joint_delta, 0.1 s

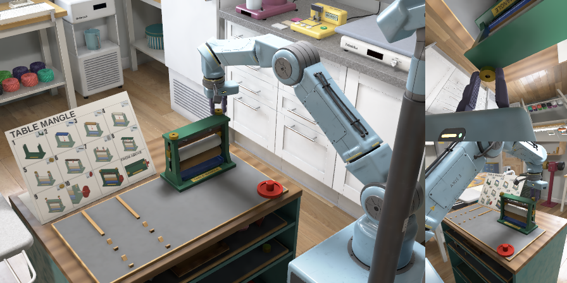R joints -3 47 1 61 -26 85 -2, 702 40 205, 0 0 -100, 32 95 0, 27. Torso joints 546. Base. Camera -486 949 1005, 68 -51 -52, -61 -79 -2

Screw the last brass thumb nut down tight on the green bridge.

R474508434486552506747473 B500500500
